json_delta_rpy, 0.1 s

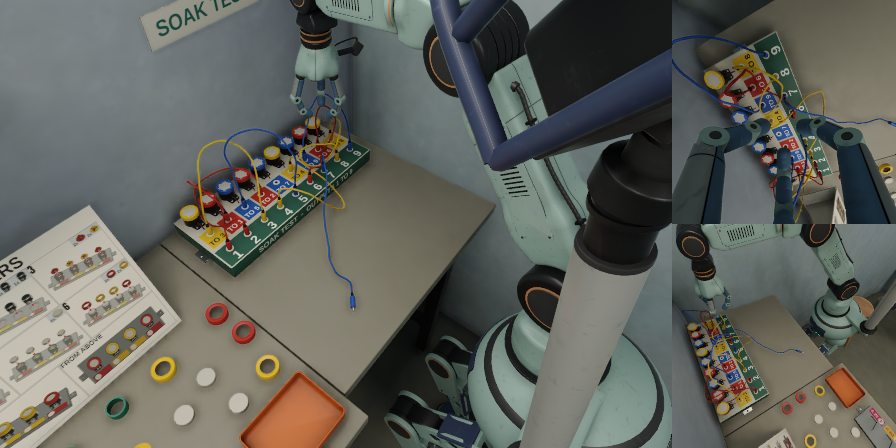R 553 -104 220, 1 0 -100, -59 81 0, 35, tips 0 -26 146, 21 12 146, -23 13 146. Base. Camera -3 489 781, 43 -49 -76, -77 -64 -3

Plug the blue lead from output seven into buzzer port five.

{"arm": {"position": {"x": -9.5, "y": 3.6, "z": 4.8}, "rotation": {"roll": 0.0, "pitch": 0.0, "yaw": -0.8}}}
